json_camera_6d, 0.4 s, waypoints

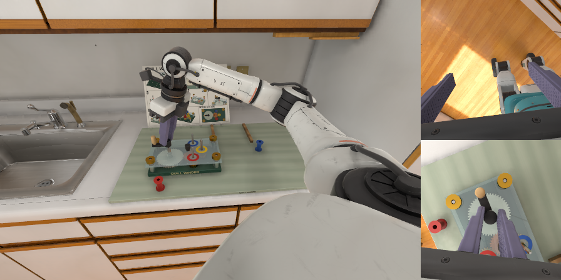R -149 -4 584, -27 71 65, 43 -51 74, 22. L -314 216 50, 0 82 57, 62 -45 64, 128. Base. Head -51 35. Camera 450, 0 -82 -57
{"right": {"position": [-0.149, -0.004, 0.584], "rotation": [-0.860, -0.482, 0.167, 0.433, -0.515, 0.740], "gripper": 0.022}, "left": {"position": [-0.314, 0.216, 0.050], "rotation": [-0.781, -0.357, 0.512, 0.624, -0.448, 0.640], "gripper": 0.128}, "base": [0.000, 0.000, 0.000], "head": [-0.897, 0.610]}

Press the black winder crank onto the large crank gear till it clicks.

{"right": {"position": [-0.148, 0.002, 0.588], "rotation": [-0.860, -0.482, 0.168, 0.434, -0.514, 0.740], "gripper": 0.000}, "left": {"position": [-0.315, 0.217, 0.050], "rotation": [-0.782, -0.357, 0.512, 0.624, -0.449, 0.640], "gripper": 0.128}, "base": [0.000, 0.000, 0.000], "head": [-0.896, 0.610]}
